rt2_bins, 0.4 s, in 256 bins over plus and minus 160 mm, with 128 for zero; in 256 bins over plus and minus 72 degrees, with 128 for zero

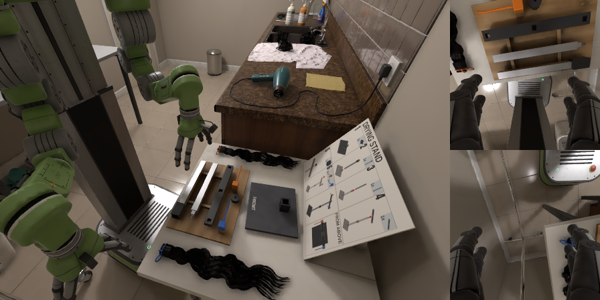R 381 -368 110, 0 0 -100, 0 100 0, 126, tips 18 -74 147, 18 74 147, -18 74 147, -18 -74 147. L 385 50 163, 0 0 -100, 0 -100 0, 126, tips 18 74 147, 18 -74 147, -18 -74 147, -18 74 147. Base. Camera 729 -399 650, -34 68 -65, 89 45 0

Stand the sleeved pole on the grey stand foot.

0 129 128 128 128 128 128 0 128 128 128 128 128 128 128 128 128 128 128 128 129 128 128 128 128 128 0 128 128 128 128 128 128 128 128 128 128 128 128 185 104 145
